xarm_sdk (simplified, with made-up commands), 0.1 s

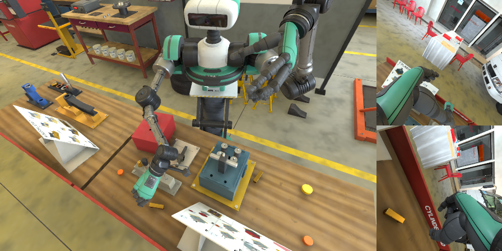R 699 -221 944, 0 -54 -84, 99 -10 6, 30, tips 15 16 124, 15 77 126, 6 44 75, -10 40 66, -22 39 60. L 568 109 1422, 22 -87 -45, -93 -33 17, 96, tips 15 12 123, 21 -106 124, 4 -106 125, -13 -107 122, -28 -104 102. Base. Camera 938 73 1647, -66 -19 -73, -17 98 -10
right.set_servo_cartesian([699.3, -221.2, 944.2, 175.9, 32.8, 82.1])
right.set_gripper_position(262)
right.move_thumb(15.3, 16.0, 124.5)
right.move_index(15.4, 77.4, 125.6)
right.move_middle(6.0, 43.8, 74.6)
right.move_ring(-9.8, 40.1, 66.2)
right.move_little(-21.7, 39.5, 59.6)
left.set_servo_cartesian([568.3, 108.8, 1422.4, 159.8, -61.4, -52.8])
left.set_gripper_position(850)
left.move_thumb(15.1, 12.0, 123.1)
left.move_index(21.1, -105.6, 124.2)
left.move_middle(4.0, -106.2, 125.3)
left.move_ring(-12.6, -106.9, 121.5)
left.move_little(-28.1, -104.4, 102.2)
base.move(0.0, 0.0, 0.0)

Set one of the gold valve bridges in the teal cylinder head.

right.set_servo_cartesian([694.3, -205.7, 895.1, 179.0, 37.8, 87.8])
right.set_gripper_position(260)
right.move_thumb(15.3, 15.5, 124.5)
right.move_index(15.3, 77.5, 125.6)
right.move_middle(6.0, 43.3, 74.4)
right.move_ring(-9.9, 40.9, 66.3)
right.move_little(-21.4, 39.7, 59.9)
left.set_servo_cartesian([568.4, 109.0, 1422.3, 159.8, -61.4, -52.8])
base.move(0.0, 0.1, 0.0)
